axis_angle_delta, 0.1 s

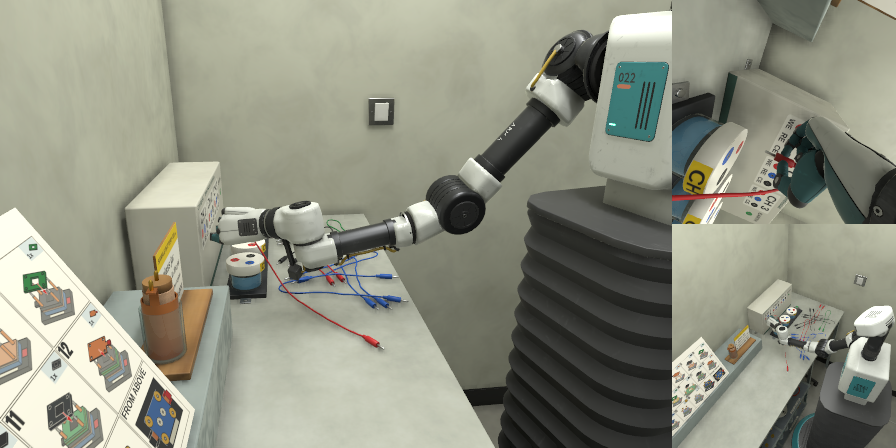R 633 -479 143, 15 -95 -27, 99 15 2, 0, tips 18 35 106, 19 54 108, 6 45 62, -10 43 56, -22 42 51. Base. Camera 715 561 512, -29 -90 -33, -95 31 0

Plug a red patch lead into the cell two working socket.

position: 0.0 -0.1 -0.7; rotation: -0.18 0.73 0.66 0.7; thumb: 0.1 1.4 -0.8; index: 0.3 -1.6 -1.2; middle: 0.0 0.0 -0.1; ring: 0.0 0.1 -0.2; little: 0.0 0.0 -0.1
base: 0.0 0.0 0.0
